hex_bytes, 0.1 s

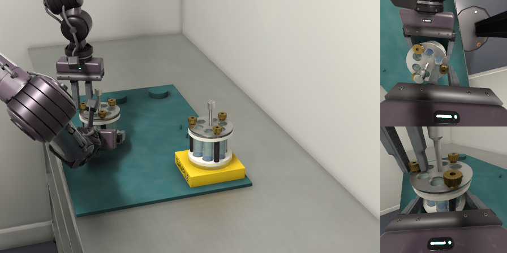R -233 715 1404, 5 35 94, 100 0 -6, 103. L -275 633 1417, 0 100 0, -100 0 7, 20. Base. Camera 748, 0 44 90, 100 0 0

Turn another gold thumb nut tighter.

8008008008008008002388037FC7FF7F97FFA77FF2800800800
